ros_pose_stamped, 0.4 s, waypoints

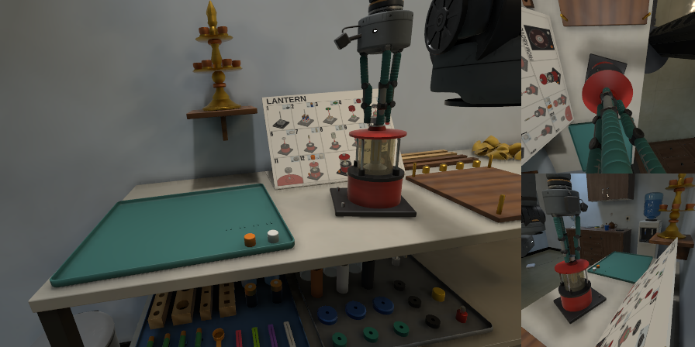R 368 -309 211, 0 0 -100, -99 14 0, 30. Base. Camera 254 328 286, 55 -78 -30, -83 -55 -7
pose: {position: {x: 0.3683, y: -0.3088, z: 0.2115}, orientation: {x: -0.655, y: 0.756, z: -0.002, w: 0.000}}
gripper: {position: 0.0297}
base: {forward: 0.0000, left: 0.0000, turn_left: 0.000}

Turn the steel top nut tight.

pose: {position: {x: 0.3693, y: -0.3078, z: 0.2115}, orientation: {x: -0.262, y: 0.965, z: -0.004, w: 0.003}}
gripper: {position: 0.0229}
